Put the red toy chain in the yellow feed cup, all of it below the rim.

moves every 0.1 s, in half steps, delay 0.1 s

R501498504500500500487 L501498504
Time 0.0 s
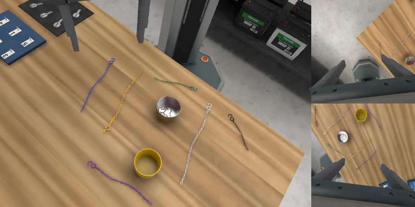C560 R485601347500600500404500473128e436529417 L613599327500600500404500473128e669544391

R510502499
R524508496500500500460
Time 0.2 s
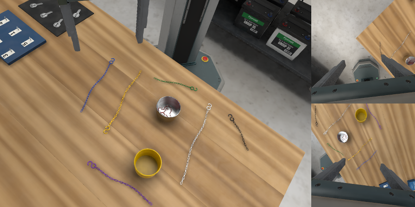C560 R485601347500600500404500473115e436529417 L613599327500600500404500473128e669544391

R549518489
R575530479500500500465
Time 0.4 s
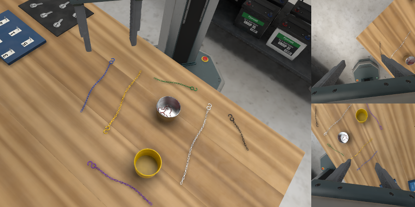C560 R487602347500600500404500473084e437529416 L613599327500600500404500473128e669544391

R596540474
R606550471500500500475
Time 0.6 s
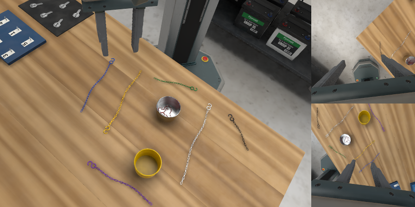C560 R493604345500600500404500473051e440526413 L613599327500600500404500473128e669544391

R608558470
R604564472498500499500
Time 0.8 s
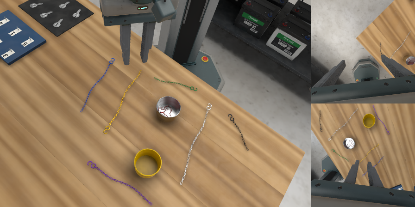C560 R502609342499600501404499473030e446522406 L613599327500600500404500473128e669544391

R600572473
R593580475
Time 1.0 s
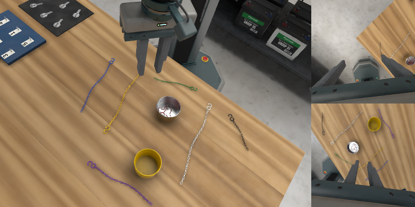C560 R510614339499600501404499473030e453520399 L613599327500600500404500473128e669544391

R581586478
R568590482e560528423
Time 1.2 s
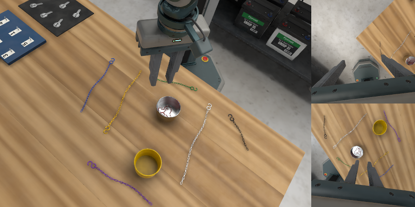C560 R518621337499600500404499473030e460519392 L613599327500600500404500473128e669544391

R551578488e536540436
R533560493e516544452
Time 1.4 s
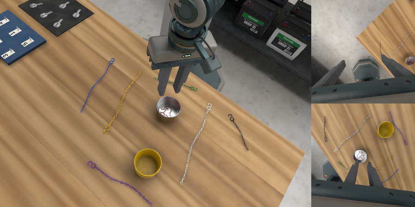C560 R523629335499600500404499473030e465521386 L613599327500600500404500473128e669544391

R518536497e502536470
hold
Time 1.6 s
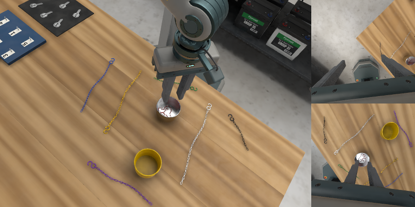C560 R526634335499600500404499473030e467524382 L613599327500600500404500473128e669544391

hold
R503500503
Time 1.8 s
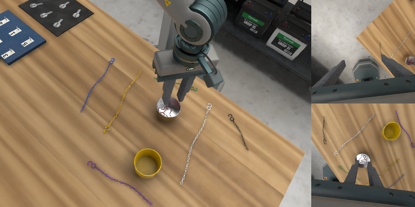C560 R526635334500600500404500473030e467526380 L613599327500600500404500473128e669544391

hold
hold
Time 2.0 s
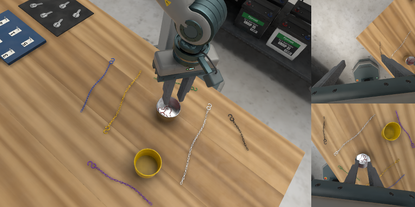C560 R526635335500600500404500473030e467526380 L613599327500600500404500473128e669544391

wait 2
R501496504
R501494504
hold
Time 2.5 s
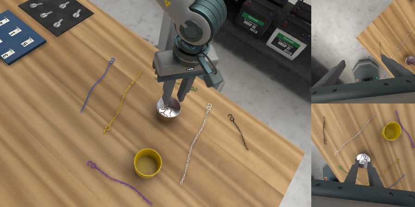C560 R526635335500600500404500473030e467526380 L613599327500600500404500473128e669544391

hold
hold
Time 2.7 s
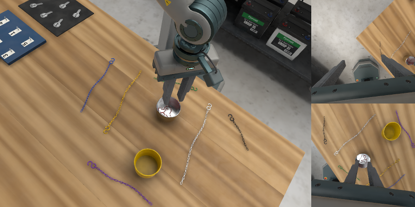C560 R526635335500600500404500473030e467526381 L613599327500600500404500473128e669544391

R502512506500496500500
R501530510500494500500
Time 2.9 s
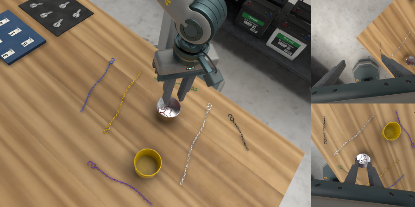C560 R526635335500600500404500473030e467526381 L613599327500600500404500473128e669544391

R500558515500490500500
R498578515500488500500
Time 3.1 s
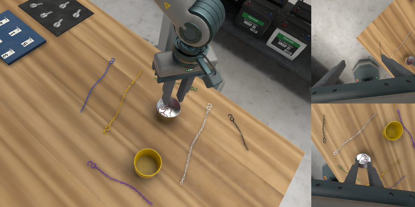C560 R526638336500600500404500471030e467527380 L613599327500600500404500473128e669544391

R497580513
R498572509
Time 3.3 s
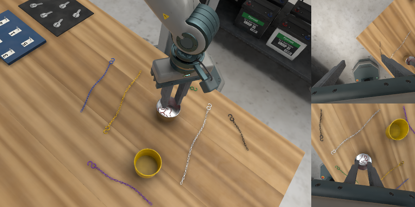C560 R526645336500600500405500468030e467529378 L613599327500600500404500473128e669544391

R501556504
R503544503
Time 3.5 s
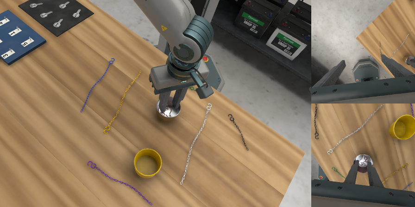C560 R526651337500600500406500467030e468532376 L613599327500600500404500473128e669544391

R502532501
R501524502
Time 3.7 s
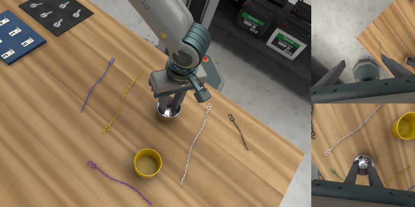C560 R526655337500600500406500467030e469534374 L613599327500600500404500473128e669544391

R501518502
R501514504
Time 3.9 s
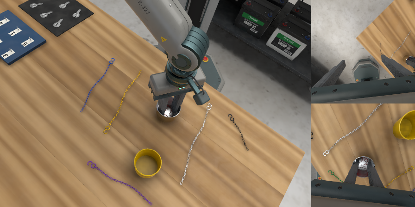C560 R526657337500600500406500467030e470535373 L613599327500600500404500473128e669544391

R501510504
R501508504500500500493
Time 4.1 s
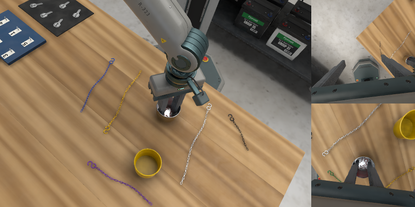C560 R526657337500600500406500467030e470536372 L613599328500600500404500473128e669544391

hold
R499508502500500500493
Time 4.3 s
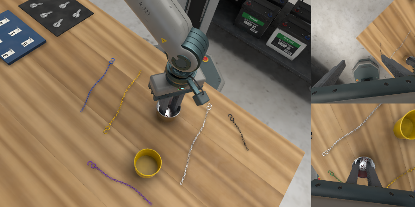C560 R526657337500600500406500466024e470536372 L613599328500600500404500473128e669544391

hold
R499508502500500500493
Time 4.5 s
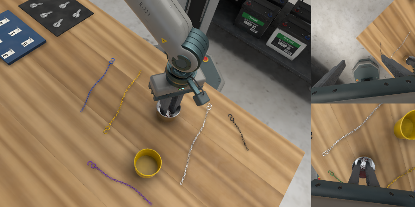C560 R526657337500600500406500466017e470536372 L613599328500600500404500473128e669544391

hold
R499508502500500500496
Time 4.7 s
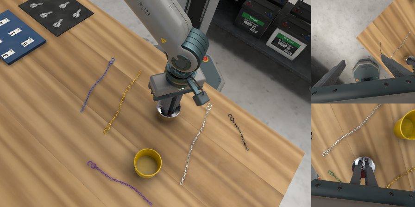C560 R526657337500600500406500466012e470536372 L613599328500600500404500473128e669544391

hold
R499508504500500500497
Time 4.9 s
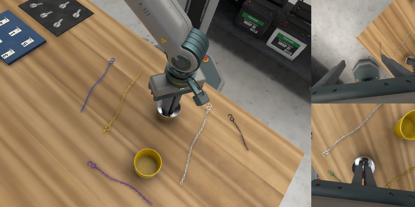C560 R526657337500600500406500466006e470536372 L613599328500600500404500473128e669544391

hold
hold
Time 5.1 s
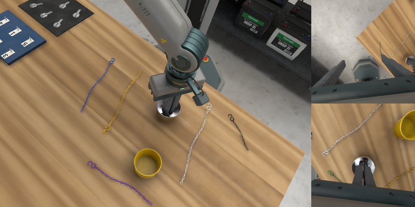C560 R526657337500600500406500466004e470536372 L613599328500600500404500473128e669544391

hold
hold
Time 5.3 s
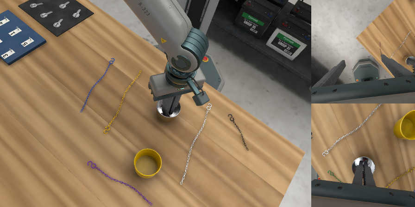C560 R526657337500600500406500466004e470536372 L613599328500600500404500473128e669544391

R499508504500500500504
hold
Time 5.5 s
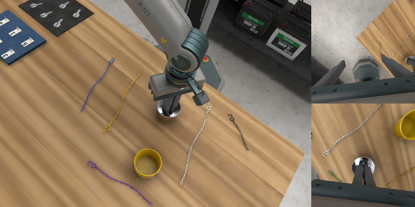C560 R526657337500600500406500466004e470536372 L613599328500600500404500473128e669544391

hold
hold
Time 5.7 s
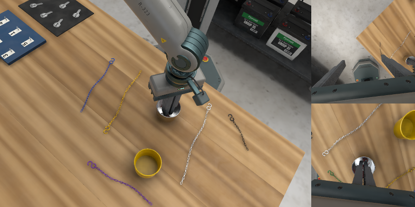C560 R526657337500600500406500466004e470536372 L613599328500600500404500473128e669544391

hold
hold
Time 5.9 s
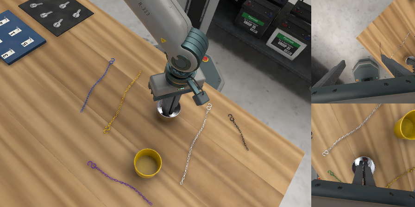C560 R526657337500600500406500466004e470536372 L613599328500600500404500473128e669544391

hold
hold
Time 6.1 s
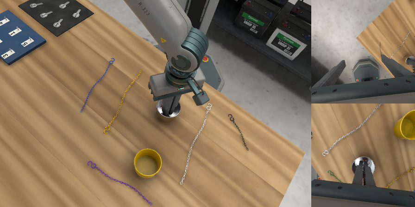C560 R526657337500600500406500466004e470536372 L613599328500600500404500473128e669544391

hold
R499494502
R499474502
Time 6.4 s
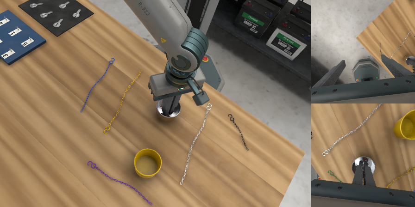C560 R526657337500600500406500466004e470536372 L613599328500600500404500473128e669544391

R501438502
R503400503
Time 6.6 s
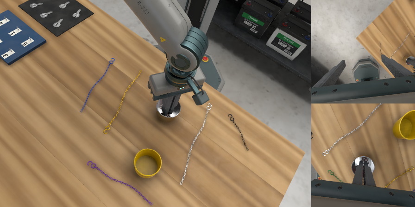C560 R526656337500600500406500466004e469536373 L613600327500600500404500473128e669544391

R503372503
R502360506
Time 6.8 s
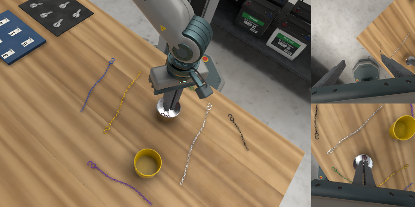C560 R526647337500600500406500466004e468532376 L613599327500600500404500473128e669544391

R501356504
R501354502
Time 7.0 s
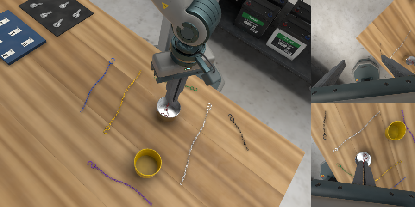C560 R526636337500600499406500466004e466528380 L613599328500600500404500473128e669544391

R500354500
R498356494
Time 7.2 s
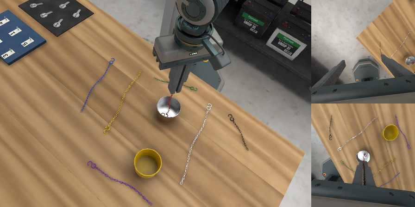C560 R526624337501600500406500466004e464523385 L613599327500600500404500473128e669544391

R489372468
R479394437
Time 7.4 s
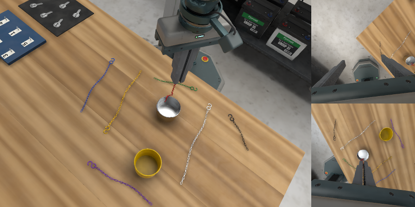C560 R525612336501600500406500466004e463519389 L613599327500600500404500473128e669544391

R465434404
R459468381
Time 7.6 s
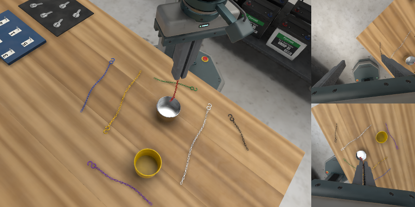C560 R523603330501600500406501466004e464517390 L613599328500600500404500473128e669544391

R453494372
R453504372
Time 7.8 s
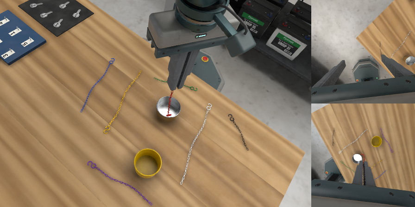C560 R520601320501600501406501466004e467518387 L613599327500600500404500473128e669544391

R458504385
R465504402
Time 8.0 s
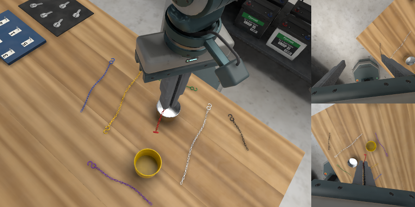C560 R516602309501600501406501466004e470521382 L613600327500600500404500473128e669544391

R474504428
R483504453
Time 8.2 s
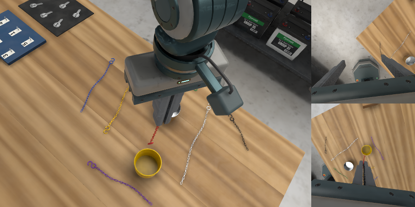C560 R513602301501600501406501466004e473523378 L613599327500600500404500473128e669544391

R489502476
hold
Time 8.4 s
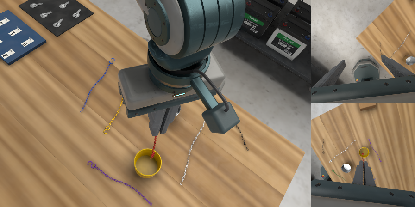C560 R512602297500600501406501466004e475525375 L613599327500600500404500473128e669544391

hold
hold
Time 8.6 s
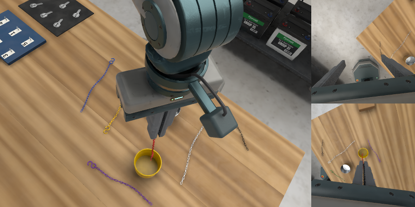C560 R511602297500600500406500466004e476526375 L613599327500600500404500473128e669544391

hold
hold
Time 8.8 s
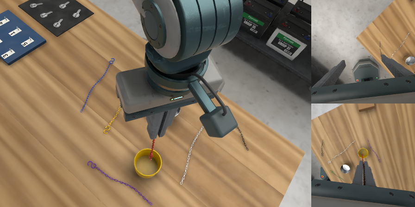C560 R511602297500600500406500466004e476526375 L613599327500600500404500473128e669544391

hold
hold
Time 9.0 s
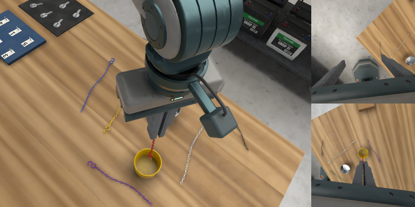C560 R511602297500600500406500466004e476526375 L613599327500600500404500473128e669544391

hold
hold
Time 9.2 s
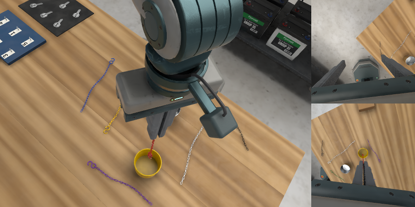C560 R511602297500600500406500466004e476526375 L613599327500600500404500473128e669544391

R502508501
R502522501
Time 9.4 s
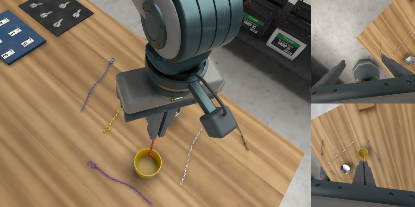C560 R511602297500600500406500466004e476526375 L613599327500600500404500473128e669544391

R502546501
R501568504
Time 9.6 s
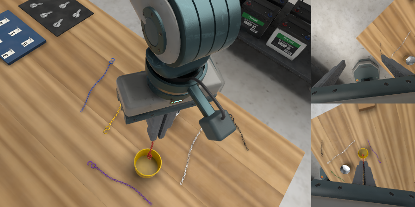C560 R511605296500600500406500466004e476526374 L613599327500600500404500473128e669544391

R501586504
R501594504
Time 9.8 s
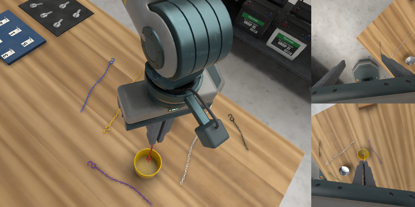C560 R511611296500600500406500466004e475528373 L613599327500600500404500473128e669544391

R501598504
R502598501
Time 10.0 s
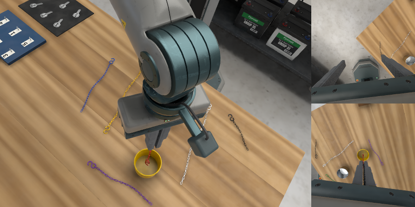C560 R511619296500600500406500466004e475531372 L613599327500600500404500473128e669544391

R502598501
R502598501
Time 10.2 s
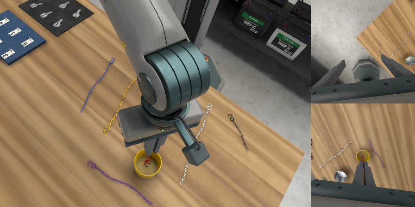C560 R511627296500600500406500466004e474534370 L613599327500600500404500473128e669544391

R501598504
R501596504
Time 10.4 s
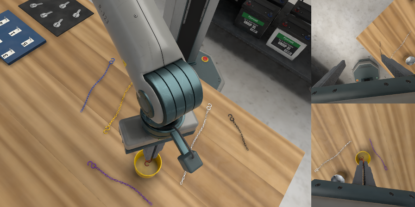C560 R511636296500600500406500466004e475538368 L613599327500600500404500473128e669544391

R501588504
R503574503
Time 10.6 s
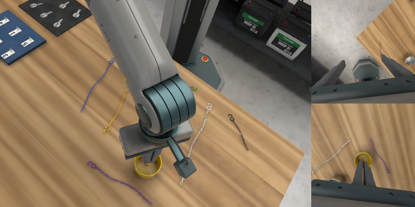C560 R511644296500600500406500466004e475541367 L613599327500600500404500473128e669544391

R501556502
R501536502
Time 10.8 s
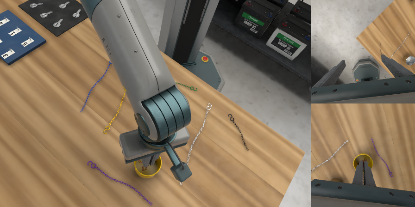C560 R511650296500600500406500466004e475545365 L613599327500600500404500473128e669544391

R501518502
hold
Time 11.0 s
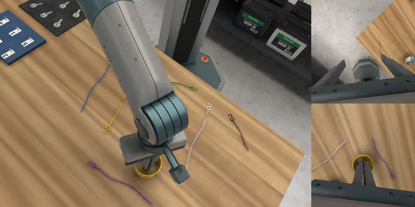C560 R511653296500600500406500466004e475547364 L613599327500600500404500473128e669544391

hold
hold
